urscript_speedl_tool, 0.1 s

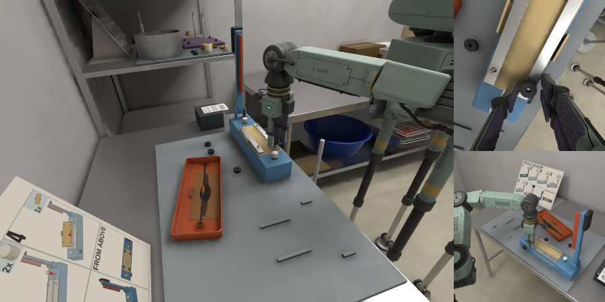R 132 374 625, 0 100 0, 73 0 69, 34. Base. Camera 1281, -3 55 84, 100 6 0

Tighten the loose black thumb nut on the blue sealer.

speedl(in_tool([0.000, 0.000, 0.000, 0.00, 0.00, -1.95]), a=5)
rq_move(182)
set_base([0.000, 0.000, 0.00])
